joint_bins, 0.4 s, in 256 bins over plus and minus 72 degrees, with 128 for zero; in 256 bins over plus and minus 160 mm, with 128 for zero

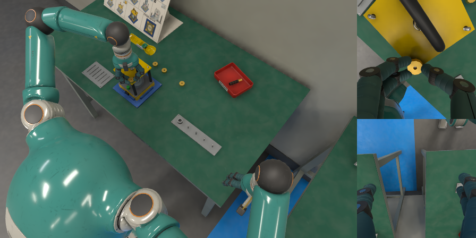R joints 115 127 -54 119 122 -108 -61, 322 -427 203, 1 1 -100, 0 100 1, 126, tips 0 -75 146, 12 74 147, -12 74 147. L joints 140 77 -80 119 -63 94 31, 419 164 152, -1 0 -100, 73 -68 -1, 14, tips 0 16 144, 12 -16 146, -12 -14 145. Torso joints 321. Base. Camera 98 -376 968, 33 31 -89, 65 -76 -2

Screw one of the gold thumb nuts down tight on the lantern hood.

128 128 128 128 128 128 128 255 128 128 128 128 128 128 128 128 128 121 127 137 129 126 132 46 0 128 129 129 128 126 129 128 126 129 128 128 128 128
